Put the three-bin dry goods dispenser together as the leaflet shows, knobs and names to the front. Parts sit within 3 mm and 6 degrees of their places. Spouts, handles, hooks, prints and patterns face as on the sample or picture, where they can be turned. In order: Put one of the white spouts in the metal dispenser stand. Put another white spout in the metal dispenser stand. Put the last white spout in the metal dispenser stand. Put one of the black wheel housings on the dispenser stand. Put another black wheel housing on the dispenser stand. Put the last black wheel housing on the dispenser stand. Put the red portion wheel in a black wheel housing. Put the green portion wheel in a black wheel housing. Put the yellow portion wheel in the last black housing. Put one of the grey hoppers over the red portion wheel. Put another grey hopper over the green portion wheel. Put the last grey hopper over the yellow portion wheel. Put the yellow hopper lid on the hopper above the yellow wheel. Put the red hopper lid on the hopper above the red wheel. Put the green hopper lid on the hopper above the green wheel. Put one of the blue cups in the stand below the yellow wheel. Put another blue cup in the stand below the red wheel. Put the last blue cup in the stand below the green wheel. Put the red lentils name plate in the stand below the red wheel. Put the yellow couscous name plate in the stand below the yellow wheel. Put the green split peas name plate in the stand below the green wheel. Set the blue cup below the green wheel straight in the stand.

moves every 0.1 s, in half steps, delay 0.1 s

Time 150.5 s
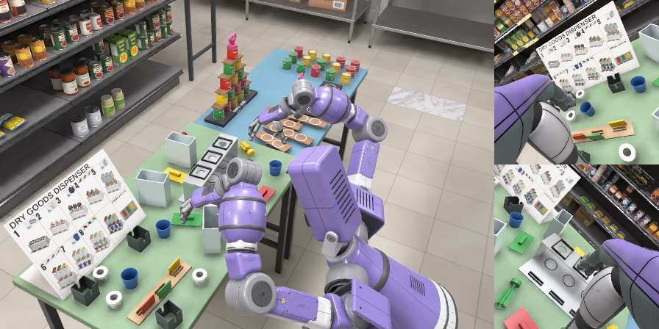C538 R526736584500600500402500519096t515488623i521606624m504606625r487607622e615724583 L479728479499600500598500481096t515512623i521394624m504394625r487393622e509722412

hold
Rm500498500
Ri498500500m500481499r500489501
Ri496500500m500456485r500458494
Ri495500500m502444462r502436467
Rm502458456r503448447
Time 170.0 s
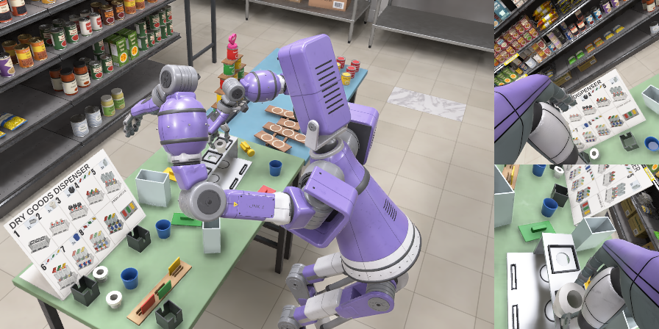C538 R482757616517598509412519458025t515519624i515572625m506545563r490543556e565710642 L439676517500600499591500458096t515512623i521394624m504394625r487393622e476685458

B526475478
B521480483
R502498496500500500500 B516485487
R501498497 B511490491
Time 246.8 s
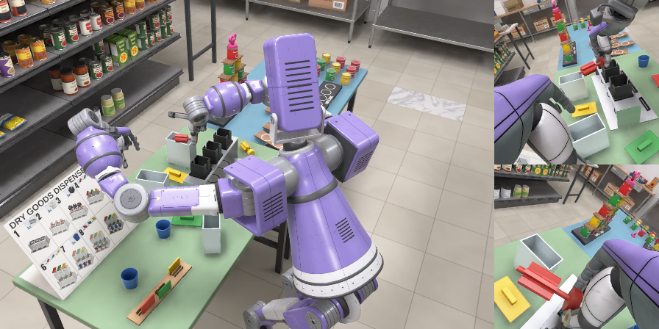C538 R463748598493600501515500599018t515522624i515565625m507545563r490542556e534697597 L413731550528596492472500404055t515501624i515406625m506457574r490460566e427715477

B474535460
B476534462
B477532464
B478530466
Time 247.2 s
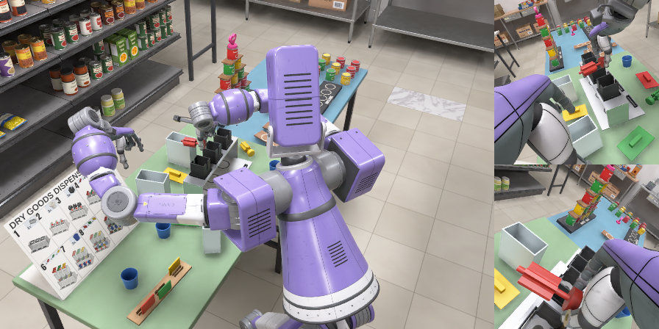C538 R470748591493600502526500596018t515522624i515565625m507545563r490542556e541697581 L415731549527596489461500408055t515501624i515406625m506457574r490460566e420715475

B480527469
B483523473
B485520477
B487517481
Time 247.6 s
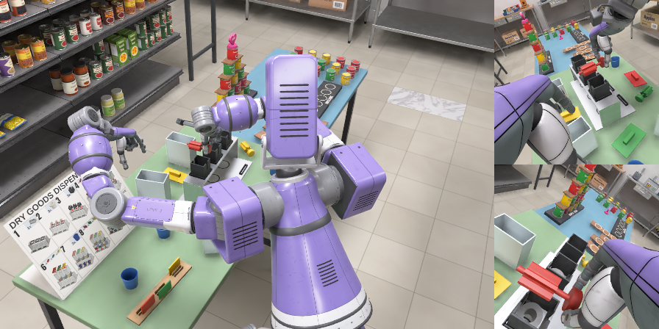C538 R474748586493600503534500594018t515522624i515565625m507545563r490542556e544697569 L416730548526596487454500411055t515501624i515406625m506457574r490460566e415715474

B490513485
B493510489
B496506494
hold
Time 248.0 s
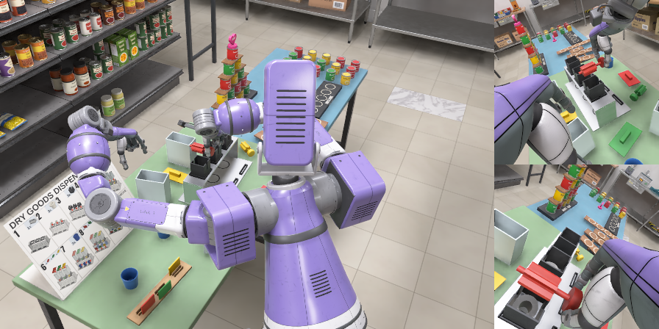C538 R476748582494600503538500593018t515522624i515565625m507545563r490542556e545697564 L416731548525596486450500414055t515501624i515406625m506457574r490460566e413715473

hold
hold
Rt500519495i503482495r500501499
hold
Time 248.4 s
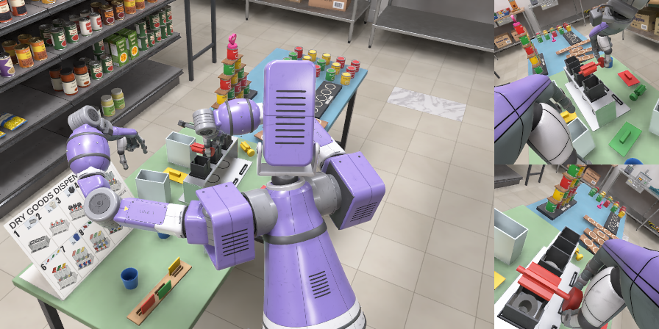C538 R476748583494600503538500593018t515522624i515565625m507545563r490542556e545697564 L417731548525596486450500413055t515501624i515406625m506457574r490460566e413715473

hold
hold
R501506502
R504516502
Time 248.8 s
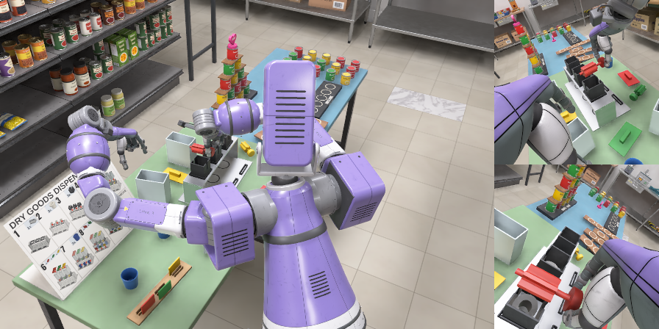C538 R476748582494600503538500593017t513523624i515566626m507545563r490543555e545698564 L416731548525596486450500413055t515501624i515406625m506457574r490460566e413715473

R504528502t503518495i503481494
R502534503500502500500
R501530502
R500522500
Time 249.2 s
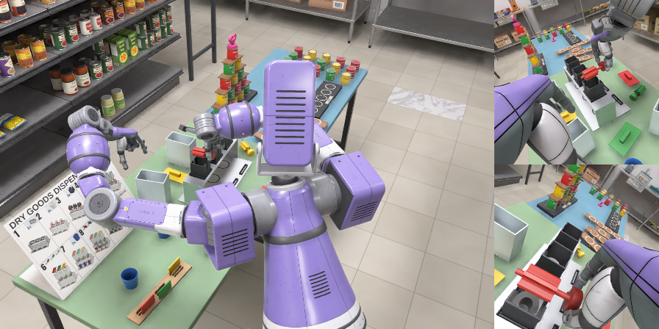C538 R477755583494600503538500592017t514523624i515566626m507545563r490543555e545701565 L416731548525596486450500413055t515501624i515406625m506457574r490460566e413715473

R500510500
hold
hold
R502506499501502502500
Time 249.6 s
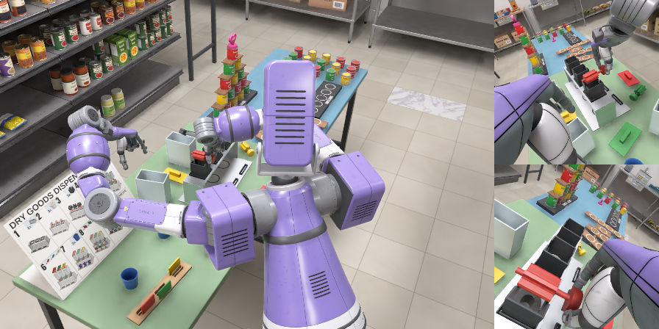C538 R477756583494600503538500592017t514523624i515566626m507545563r490543555e545702565 L416731548525596486450500413055t515501624i515406625m506457574r490460566e413715473

R502514499
R500524500
R500532500
R500536500t503518496
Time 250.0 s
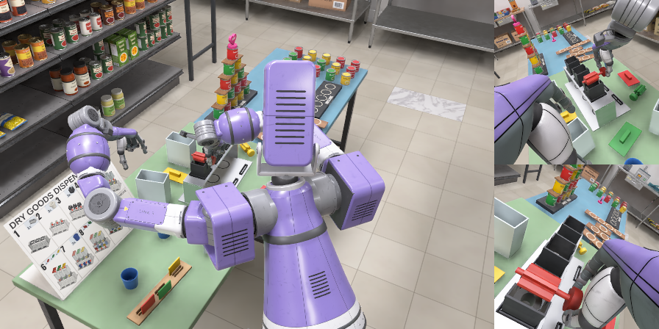C538 R477761583493600503539500592017t514523624i515566626m507545563r490543555e545705565 L416731548525596486450500413055t515501624i515406625m506457574r490460566e413715473

R500538500e497514499
R500536500
R500530500
R500518500
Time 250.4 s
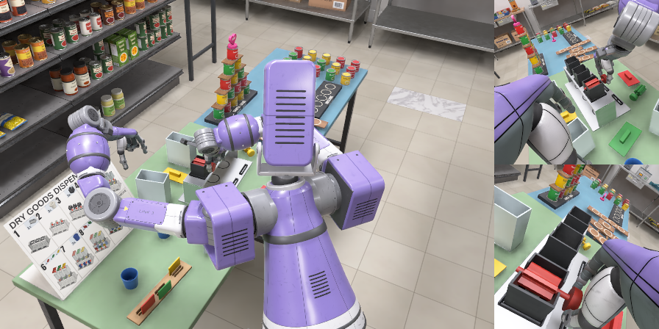C538 R477768583493600503539500592017t515523624i515566626m507545563r490543555e544709565 L416731548525596486450500414055t515501624i515406625m506457574r490460566e413715473

hold
hold
hold
R500500500t501510498i501491497
Rt499500500i500499500
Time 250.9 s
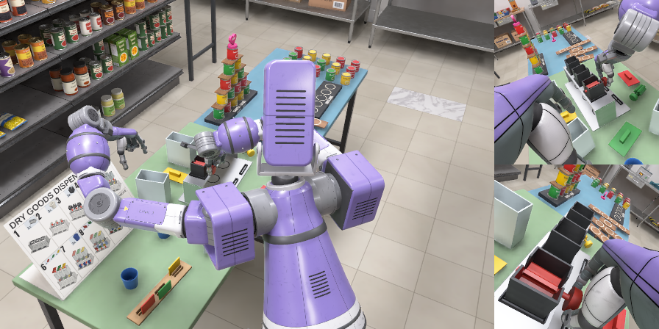C538 R477770583493600503539500592018t515523624i515566626m507545563r490543555e544709565 L416731548525596486450500413055t515501624i515406625m506457574r490460566e413715473

Rt500499500i500501500
Rt500498500i500501500
R500502500t500498500i500502500
R500500500t500498500i500503500
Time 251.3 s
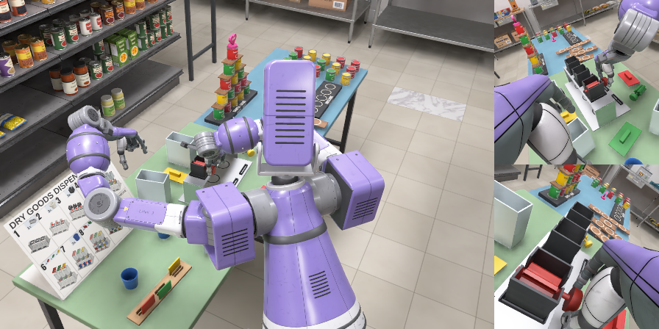C538 R477770583493600503539500592021t515520624i515568626m507545563r490543555e544709565 L416731548525596486450500413055t515501624i515406625m506457574r490460566e413715473

R500492500t500492500i500511500m500499504r500498504
R500480500t500488500i500514499m500499507r500497506
R500470500i500512499m500498507r500498507
R502466499499498498500t501496500m500500506r500499506
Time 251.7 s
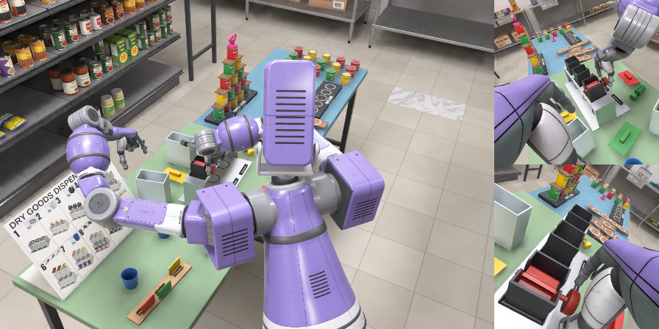C538 R477765583493600503539500592039t514509624i515582625m507543570r490541562e545707565 L416731548525596486450500413055t515501624i515406625m506457574r490460566e413715473

R507480493496496493500i500502500m500500505r500500505
R518500484495492489500
R530524469496488486500t500501500e513502506
R544542457494486483500e517510508
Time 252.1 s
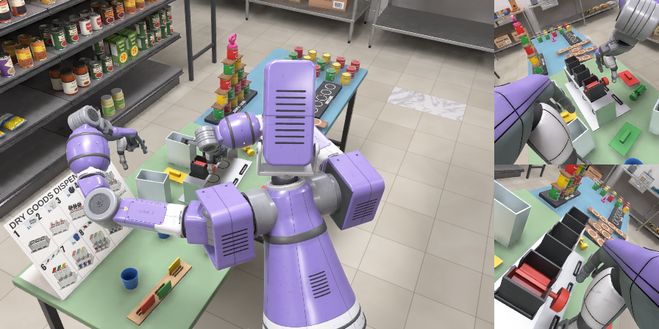C538 R481766579500600500533499594039t515510624i515583625m507543574r490541566e546706566 L416731548525596486450500413055t515501624i515406625m506457574r490460566e413715473

R550552452492484479500e513514506
R554558450492482476500
R547562454494482475500
R540570459494484475500
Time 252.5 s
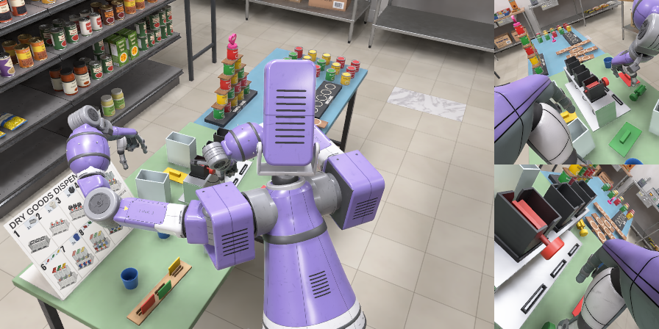C538 R493778568517598497521499598038t515510624i515583625m507543574r490541566e549711567 L416731548525596486450500414055t515501624i515406625m506457574r490460566e413715473

R520570476495486480500
R506566491497488483500
R501550497498492489500
R499530498500496496500
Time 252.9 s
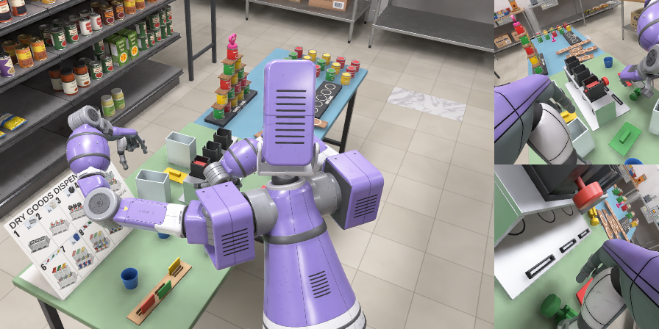C538 R497793565530595497512500599038t515510624i515583625m507543574r490541566e545719565 L416731548525596486450500413055t515501624i515406625m506457574r490460566e413715473

R500514500
hold
hold
R500510500t500502500i500497500e497498499
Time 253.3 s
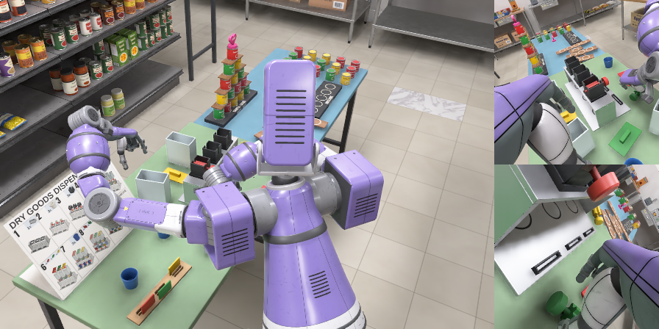C538 R497794565531595497511500599038t515510624i515583625m507543574r490541566e545720565 L416731548525596486450500413055t515501624i515406625m506457574r490460566e413715473

R500520500t500505500i500495500
R498528501i500495500
R498534501t500504500i500495500
R500532500t500504500i500495500
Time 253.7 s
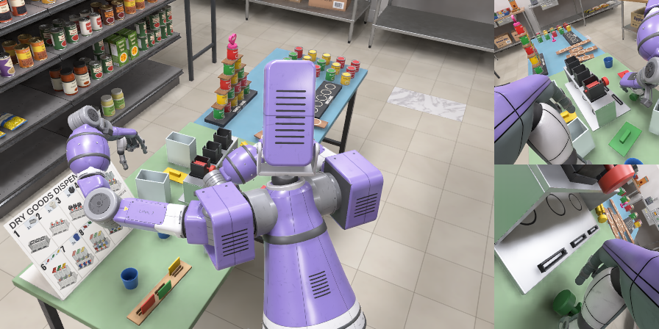C538 R497801565531595497511500599030t515515624i515577625m507543574r490541566e544723564 L416731548525596486450500413055t515501624i515406625m506457574r490460566e413715473

R500522500i500495500
R500512500t500504500i500495500
Rt500504500i500495500
Rt500504500i500495500
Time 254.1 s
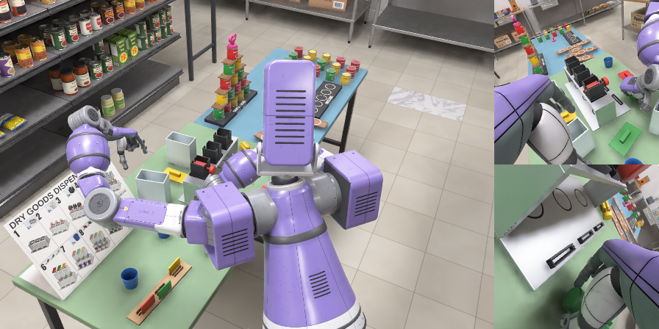C538 R497803565531595497511500599024t515519624i515572625m507543574r490541566e543725563 L416731548525596486450500413055t515501624i515406625m506457574r490460566e413715473

Rt500504500i500495500
Rt500504500i500495500
Rt500504500i500495500
Rt500503499i500496499
Rt500510498i501490497m500500498r500500498
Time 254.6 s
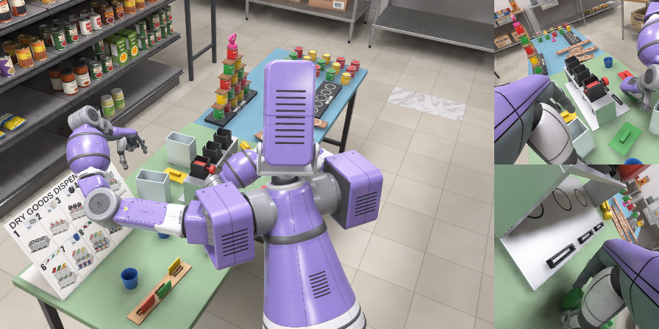C538 R497803565531595497511500599018t515522625i515568626m507543574r490541566e544725563 L416731548525596486450500413055t515501624i515406625m506457574r490460566e413715473

Rt501516496i502485495m500500497r500500497
Rt501517496i502484495m500500497
R500498500t502518496m500500497r500500497
R500490500500498500500i503484496m500500497r500500497
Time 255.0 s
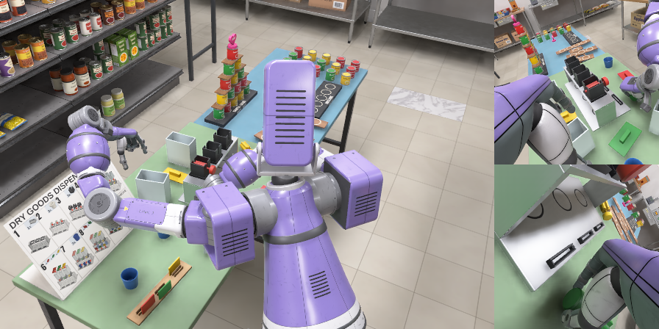C538 R497803565531595497511500599017t515523624i515566625m507543571r490541563e544725563 L416731548525596486450500413055t515501624i515406625m506457574r490460566e413715473

R500480500500494500500m500500497
R502466499500484500500m500500497r500501497
R501454497499474498500e516456514
R501440497499464498500t501517496m500500497r500501497e518444514
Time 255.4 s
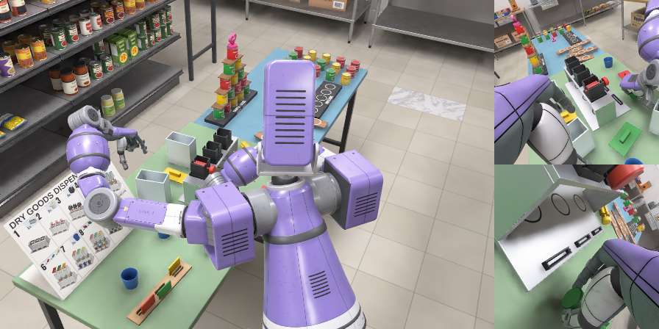C538 R497797565531595500503500600017t515523624i516567625m507543567r490541559e546719565 L416731548525596486450500413055t515501624i515406625m506457574r490460566e413715473

R499430498499454498500e528436515
R498426501499448498500m500500497r500501498
R499424503501446497500
R500428507501446497500
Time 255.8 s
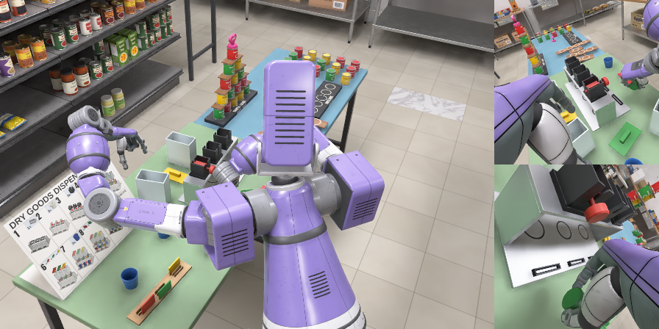C538 R497782566530595511467500594017t515523624i516567625m507543564r490542557e554705569 L416730548525596486450500413055t515501624i515406625m506457574r490460566e413715473

R498428513501444497500m500501499r500501499e559438508
R497428521502444499500e566440504
R497430525500444500500e577448502
R496432528499444498500e576456498
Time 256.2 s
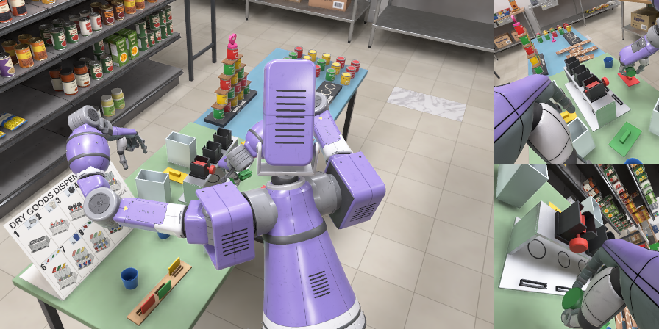C538 R496766569524594523431500573017t515523624i516566625m507544563r490543556e568693570 L416731548525596486450500413055t515501624i515406625m506457574r490460566e413715473

R496428531502444499500
R497434530502446499500
R498434532502446499500
R497432533502442499500
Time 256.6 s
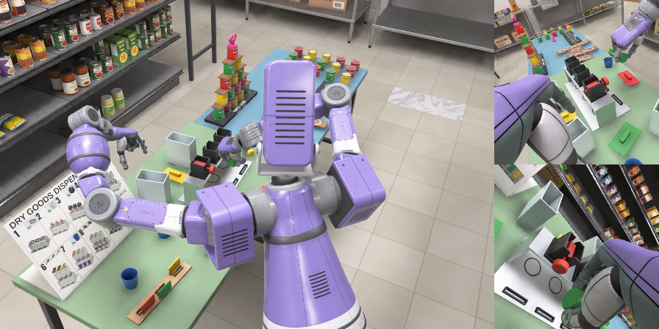C538 R494751576513594532408500538017t515523624i516567625m507544563r490544556e584686569 L416731548525596486450500413055t515501624i515406625m506457574r490460566e413715473

R497436530502442499500
R498454527503444501500e535496492
R499470524503444501500
R499500517503448501500
